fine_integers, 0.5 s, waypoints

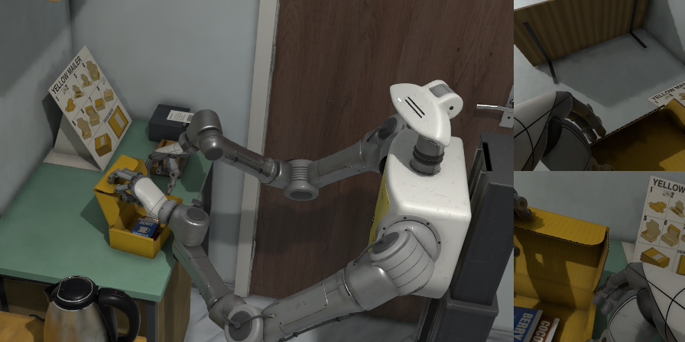R 717 -231 80, 5 34 -94, 95 -31 -6, 44, tips 14 21 134, 27 85 135, 7 79 135, -11 45 65. L 784 -99 156, 84 -32 -45, -45 6 -89, 40, tips 14 -25 134, 25 -80 133, 7 -82 134, -11 -43 69. Base. Camera 273 1370 1347, 9 -81 -58, -98 -16 8
71672,-23131,8013,-23266,-16771,-3537,4430,1376,2125,13405,2671,8456,13534,712,7895,13459,-1080,4491,6482,78422,-9899,15623,-13982,18097,-12058,4011,1433,-2473,13404,2513,-7967,13348,654,-8243,13431,-1059,-4286,6861,0,0,0

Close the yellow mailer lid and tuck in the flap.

71603,-23051,6328,-23220,-16782,-3316,2966,1376,2425,13400,2557,7972,13531,716,7903,13455,-1077,4495,6470,78102,-9794,14076,-15046,19070,-11180,3534,1353,-2174,13441,2519,-7922,13563,658,-8181,13350,-1060,-4322,7054,7,25,2
